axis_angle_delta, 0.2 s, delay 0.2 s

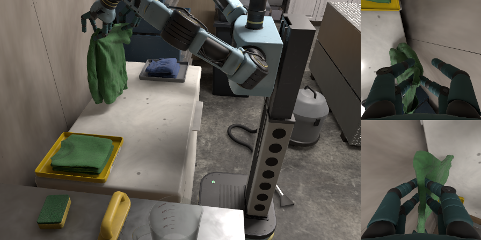R 607 -123 342, 60 19 -77, -79 26 -55, 0, tips 18 -7 132, 19 8 132, -19 9 133, -19 -6 133. L 655 98 385, 56 -11 -82, 81 -11 57, 31, tips 19 28 131, 19 -19 131, -19 -13 132, -19 1 125. Base. Camera 193 1132 764, 10 -80 -59, -99 -13 1

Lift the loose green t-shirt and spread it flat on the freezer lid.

right position: -3.2 0.8 -1.0; rotation: 0.78 0.37 0.50 8.9; thumb: 0.0 3.2 -2.2; index: 0.0 -4.2 -3.5; middle: 0.0 -4.4 -3.6; ring: 0.0 4.4 -3.8
left position: -4.3 0.2 1.0; rotation: -0.04 0.62 0.79 2.8; gripper: 3.2; index: 0.0 0.0 -0.1; middle: 0.0 1.4 -0.6; ring: 0.0 -0.6 -0.4
base: 0.0 0.0 0.0
